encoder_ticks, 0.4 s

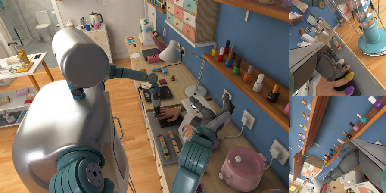R joints 33 16 -13 131 48 -56 96, 471 -46 482, 11 98 14, 99 -9 -9, 96, tips 15 -12 123, 21 106 124, 4 106 125. L joints 23 71 -36 94 -72 67 92, 367 369 87, 4 0 -100, 0 100 0, 3, tips 18 -33 107, 18 -58 108, 7 -45 64. Torso joints 348. Base. Camera 203 -489 863, 9 80 -59, 98 -18 -9
2421,2232,1905,3542,2596,1410,3140,96,15,-12,123,21,106,124,4,106,125,2311,2854,1637,3120,1232,2808,3094,3,18,-33,107,18,-58,108,7,-45,64,348,0,0,2048

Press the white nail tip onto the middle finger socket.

2421,2232,1905,3541,2597,1411,3140,96,15,-12,123,21,106,124,4,106,125,2329,2840,1629,3084,1227,2844,3090,0,18,-37,105,19,-54,106,7,-45,64,348,0,0,2048
